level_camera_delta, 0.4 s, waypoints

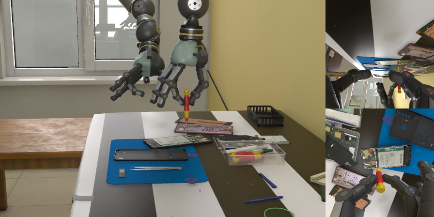R 61 243 1168, -5 100 -2, -93 -6 -37, 6, tips 0 -13 144, 23 78 145, 0 10 146, -23 78 145. L -35 266 1324, 4 70 -71, 100 0 6, 29, tips 0 25 129, 23 -102 129, 0 -22 131, -23 -103 129. Base. Camera 1051, 0 22 97, 100 0 0

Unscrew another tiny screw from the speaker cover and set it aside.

R490499498500546500494t500519491i500500499m500471484r500500500 L500500500500500500501t500501500i500500500m500500500r500501501
